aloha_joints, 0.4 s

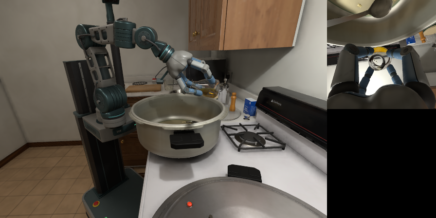R joints 17 -26 -21 123 -31 30 -44, 571 158 1152, 55 53 -65, -4 79 61, 56, tips 0 -40 157, 31 0 157, 0 35 157, -44 0 157. Torso joints 574. Camera 875 -348 1276, -67 65 -35, 71 71 -5
[0.300, -0.447, -0.367, 2.146, -0.537, 0.526, -0.776, 0.35, 0.000, -0.040, 0.157, 0.031, 0.000, 0.157, 0.000, 0.035, 0.157, -0.044, 0.000, 0.157, 0.574]

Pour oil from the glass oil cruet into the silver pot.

[0.259, -0.432, -0.274, 1.963, -0.583, 0.680, -0.424, 0.26, 0.000, -0.017, 0.148, -0.001, 0.000, 0.140, 0.000, 0.002, 0.142, -0.010, 0.000, 0.144, 0.574]
